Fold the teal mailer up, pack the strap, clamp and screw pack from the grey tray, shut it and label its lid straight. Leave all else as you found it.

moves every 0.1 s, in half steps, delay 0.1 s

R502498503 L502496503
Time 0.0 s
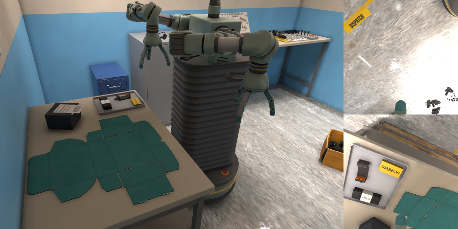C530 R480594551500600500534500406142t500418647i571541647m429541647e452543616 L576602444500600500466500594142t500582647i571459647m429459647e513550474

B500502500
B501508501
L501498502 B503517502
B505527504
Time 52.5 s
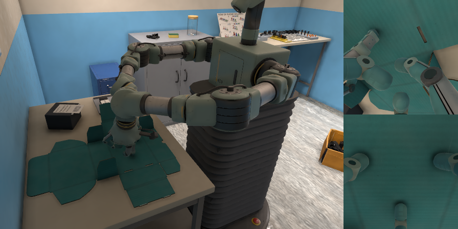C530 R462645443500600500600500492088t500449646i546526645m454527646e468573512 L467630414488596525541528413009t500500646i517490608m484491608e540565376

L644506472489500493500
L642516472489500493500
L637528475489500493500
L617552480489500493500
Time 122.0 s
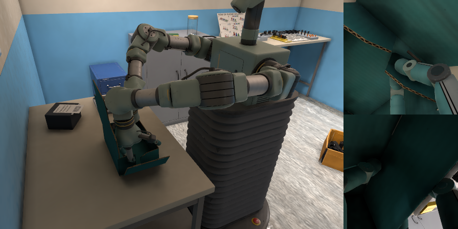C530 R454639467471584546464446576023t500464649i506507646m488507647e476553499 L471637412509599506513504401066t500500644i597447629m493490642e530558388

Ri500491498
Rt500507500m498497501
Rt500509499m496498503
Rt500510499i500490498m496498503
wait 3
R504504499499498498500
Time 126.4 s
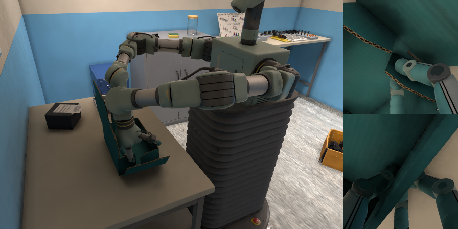C530 R455644465510597480457522588007t500487653i504507644m488508647e462568544 L471637412509599506513505401066t500501644i597447629m493490642e530558387

Lt500512500i496493499m493496499
Lt500512500i496494500m493495498
Lt500516502i497496501m493495498
Lt500520503i499500501m491495500
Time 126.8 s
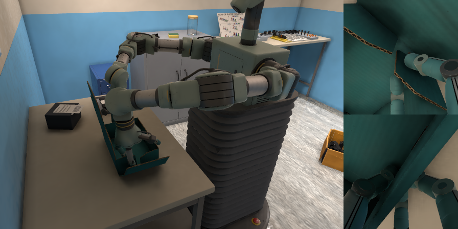C530 R455644465510597480457522588007t500487653i504507644m488508647e462568544 L471638412510599506512505401082t500517646i594441628m486486639e530558388

Li500505503m489494501
Li500511505m491495501
Li499514506
Li500512504
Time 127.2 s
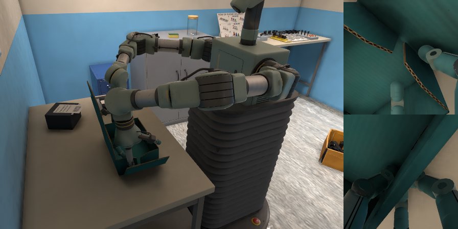C530 R455644465510597480457523588007t500486653i504507644m488508647e462568544 L471638413509599506513505401102t500533648i597443627m476480640e530558388

Li498507503
Li496499502
Li494491501
Li496489499
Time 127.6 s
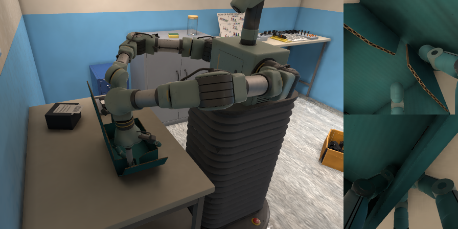C530 R455644465510597480457523588007t500486653i503507644m488508647e462568544 L471638412509599506513504401102t500534648i597451630m473478640e530558388

L504486501i497489498
L506466500i498490497
L512442503i499495499
L515426506499502502500i501503501m500500501
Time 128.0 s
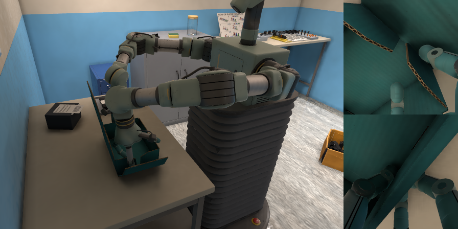C530 R455644465510597480457523588007t500486653i503507644m488508647e462568544 L471636412509599506513504401104t500534648i594438627m473478640e531557387

L519420515497508503500t500499500i502507502m500503504
L522424525495518509500t500499499i502507502m502505503
L527430536493526511500t500498499m501505503
L532438544492530514500t500499499i500502500m500503503
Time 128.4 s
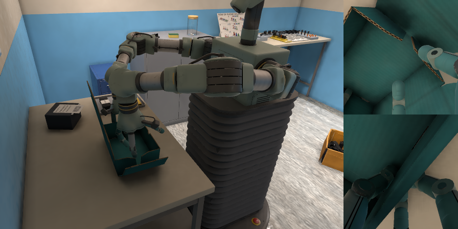C530 R455644465510597480457523588007t500486653i503507644m488508647e462568544 L474624414507600504509503400102t500533648i595443628m473481643e534549387

L529452539494526513500m499501503
L520470526
L510486511499508504500
Lm500501501
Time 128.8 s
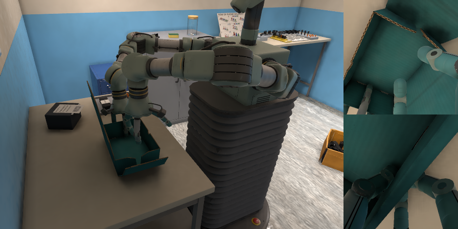C530 R455644465510597480457523588007t500486653i504507644m488508647e462568544 L478616420500600500494500400100t500532647i595445629m472483646e538542386

L502498501
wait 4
L504498499
hold
hold
hold
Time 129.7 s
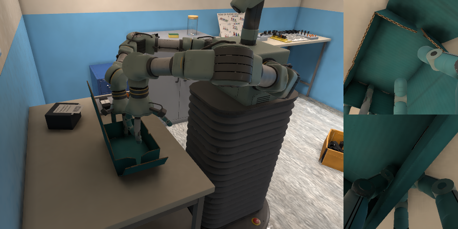C530 R455644465510597480457523588007t500486653i503507644m488508647e462568544 L478616420500600500493500400099t500532647i594445629m472484647e538542386

hold
Lt500479502i466520514m510506478
Lt500469500i434538500m512507464
Li431540478m510506469
Lt500486498i456526467m501500481
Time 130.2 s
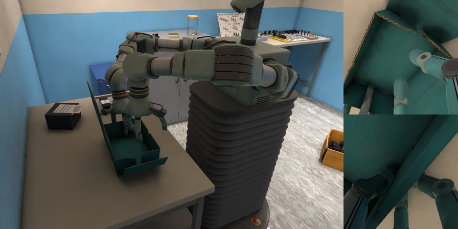C530 R455644465510597480457523588007t500486653i503507644m488508647e462568544 L478616420500600500493500400054t500515649i562464642m483490627e538542386

Li483510477m498499493
Lt500497499i495503491
Li498501497
Lt500499500i499501498
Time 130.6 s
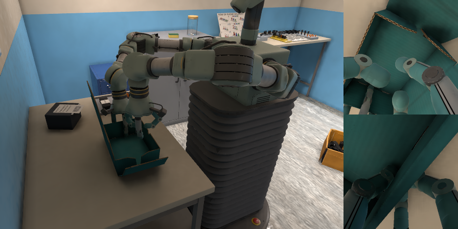C530 R455644465510597480457523588007t500486653i503507644m488508647e462568544 L478616420500600500493500400010t500501647i518490610m484491609e538542386

hold
L503492511503520505500
L507486529508554510500
L508480548512588518500
L509480558513608522500
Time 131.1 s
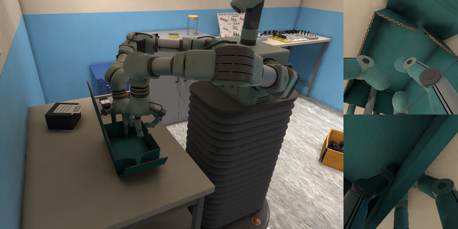C530 R455644465510597480457523588007t500486653i503507644m488508647e462568544 L478615422498600501484501401009t500500647i517490608m484491609e539542385

L506484564515614523500
L501492565515616523500
L497498565513612528500
L493502564509608538500e499528487
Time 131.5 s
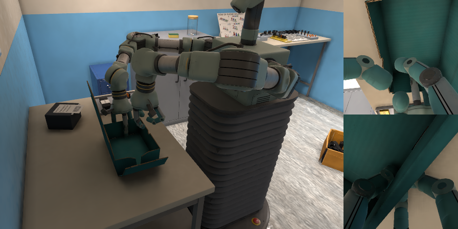C530 R455644465510597480457523588007t500486653i503507644m488508647e462568544 L479613432490599513429502429009t500500647i517490608m484491609e541543382

L493506564502600552500
L492510562498592568500
L492514562497584580500
L492516562498582584500
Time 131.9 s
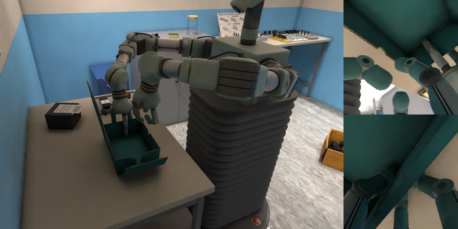C530 R455644465510597480457523588007t500486653i503507644m488508647e462568544 L477613441480595523405486474009t500500647i517490608m484491609e541548380

L490516559497580586500
L486520558497580586500
L481526561499574581500
L474534566500564570500
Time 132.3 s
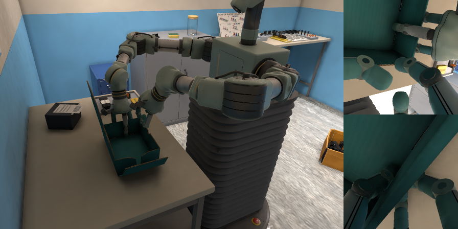C530 R455644465510597480457523588007t500486653i503507644m488508647e462568544 L474616453450576541424438522009t500500647i517490608m484491609e545558373

L470538566501546552500e474586512
L470542558e463566523
L476536543
L487522525
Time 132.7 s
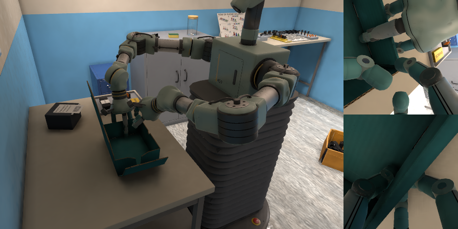C530 R455644465510597480457522588007t500486653i503507644m488508647e462568544 L469622463442558557458419540009t500500647i517490608m484491609e543572373

hold
hold
hold
L502504501
